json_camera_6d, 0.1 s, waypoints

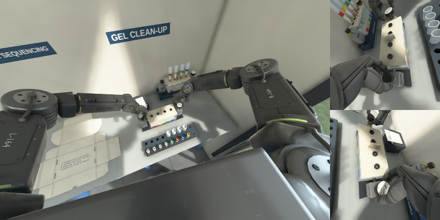R 99 -32 766, 26 63 73, -87 -17 46, 35, tips 13 15 104, 21 62 106, 5 63 105, -8 35 48, -18 34 44. L -150 49 712, -15 73 67, -51 52 -69, 23, tips 13 -21 104, 21 -56 106, 5 -56 105, -9 -35 48, -18 -34 44. Base. Head -14 56. Camera 1532, 0 -56 -83
{"right": {"position": [0.099, -0.032, 0.766], "rotation": [-0.414, 0.759, -0.503, -0.873, -0.173, 0.456], "gripper": 0.035, "thumb": [0.013, 0.015, 0.104], "index": [0.021, 0.062, 0.106], "middle": [0.005, 0.063, 0.105], "ring": [-0.008, 0.035, 0.048], "little": [-0.018, 0.034, 0.044]}, "left": {"position": [-0.150, 0.049, 0.712], "rotation": [0.848, 0.443, -0.291, -0.508, 0.521, -0.686], "gripper": 0.023, "thumb": [0.013, -0.021, 0.104], "index": [0.021, -0.056, 0.106], "middle": [0.005, -0.056, 0.105], "ring": [-0.009, -0.035, 0.048], "little": [-0.018, -0.034, 0.044]}, "base": [0.000, 0.000, 0.000], "head": [-0.244, 0.978]}

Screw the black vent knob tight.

{"right": {"position": [0.100, -0.033, 0.767], "rotation": [-0.847, 0.446, -0.289, -0.508, -0.523, 0.685], "gripper": 0.021, "thumb": [0.013, 0.027, 0.103], "index": [0.019, 0.055, 0.105], "middle": [0.005, 0.058, 0.104], "ring": [-0.008, 0.034, 0.049], "little": [-0.018, 0.035, 0.043]}, "left": {"position": [-0.150, 0.049, 0.712], "rotation": [0.422, 0.755, -0.501, -0.869, 0.181, -0.460], "gripper": 0.008, "thumb": [0.014, -0.034, 0.102], "index": [0.019, -0.047, 0.104], "middle": [0.005, -0.051, 0.104], "ring": [-0.009, -0.035, 0.048], "little": [-0.018, -0.034, 0.043]}, "base": [0.000, 0.000, 0.000], "head": [-0.244, 0.978]}
